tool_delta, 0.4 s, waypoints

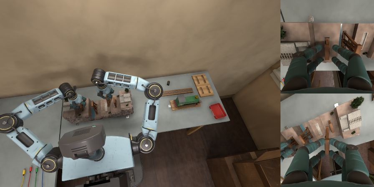R -218 854 419, 0 100 -1, 98 -1 -19, 6, tips 19 -11 130, 19 11 130, -19 10 130, -19 -12 130. L -433 967 401, 0 100 -1, 99 0 15, 24, tips 19 20 131, 19 -20 131, -19 -20 131, -19 20 131. Base. Camera 1986, 0 89 45, 100 0 0

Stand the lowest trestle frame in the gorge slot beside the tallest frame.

R499453564499500464494t500514493i500478488m500477488r500523488 L498431430500500500499t500500500i500499500m500499500r500501500
